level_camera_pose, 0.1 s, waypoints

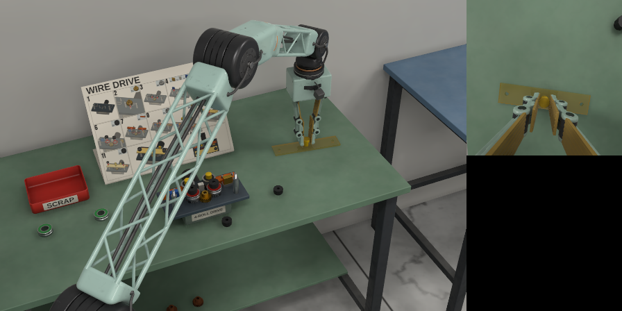R 188 1258 1710, 0 100 0, -98 0 -22, 22. Base. Camera 1298, -2 61 79, 100 4 0
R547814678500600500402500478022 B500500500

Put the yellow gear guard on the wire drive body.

R545799676500600500403500478000
